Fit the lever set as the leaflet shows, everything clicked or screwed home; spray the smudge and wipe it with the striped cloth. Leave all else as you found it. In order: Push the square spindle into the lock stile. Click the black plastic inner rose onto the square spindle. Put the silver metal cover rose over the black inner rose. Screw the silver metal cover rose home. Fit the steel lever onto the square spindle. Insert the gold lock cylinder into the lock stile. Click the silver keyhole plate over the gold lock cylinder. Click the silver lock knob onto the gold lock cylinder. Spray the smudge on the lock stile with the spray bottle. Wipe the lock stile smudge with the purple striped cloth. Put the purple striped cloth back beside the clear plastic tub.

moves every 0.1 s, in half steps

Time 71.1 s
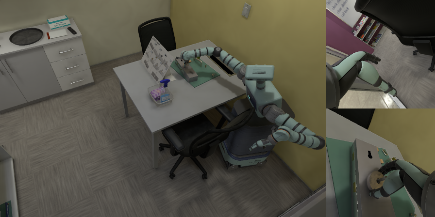C549 R557838690500600501541500591053t511506605i520571605m505572606e623785670 L656815439500600500599500516081t513510603i518411604m503411605e748798441

R502492499499486498500t500498500i500502500m500502499
R502496499500460500500t500498500i500503500m500503499
R503498501498434501500t501495500i500505500m500505500
R503496501498412501500i500505500
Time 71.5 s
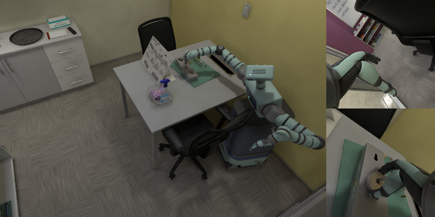C549 R557837690500600500504500600060t512503605i520575605m505576605e629784675 L656815439500600500599500516081t513510603i518411604m503411605e748798442

R504496498500400500500m500503500
R504496498500398500500
R503498501498396501500
R503498501498396501500
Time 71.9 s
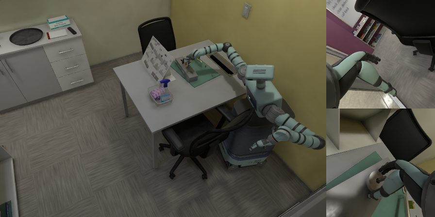C549 R557838690500600500439500579064t512501605i520577605m505578605e645782684 L656815439500600500599500516081t513510603i518411604m503411605e748798441

R502496499498398501500
R503496501497400499500
R501498502497400499500
R502498504498402501500
